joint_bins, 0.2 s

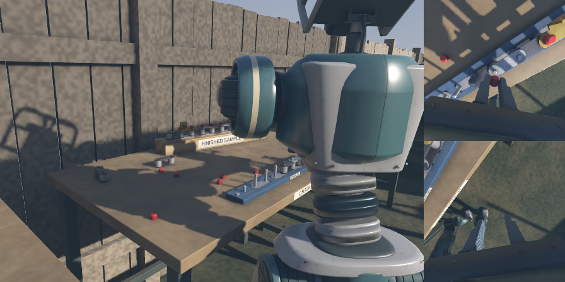R joints 94 63 -94 111 -88 89 37, 424 -286 142, -1 0 -100, 18 -98 0, 40. L joints 87 0 -92 66 -92 87 65, 498 -57 100, -1 -1 -100, -2 -100 1, 18. Torso joints 420. Base. Camera -619 335 417, 97 -6 -25, -6 -100 3

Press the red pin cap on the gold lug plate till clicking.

128 128 128 128 128 128 128 93 128 128 128 128 128 128 128 0 128 128 128 128
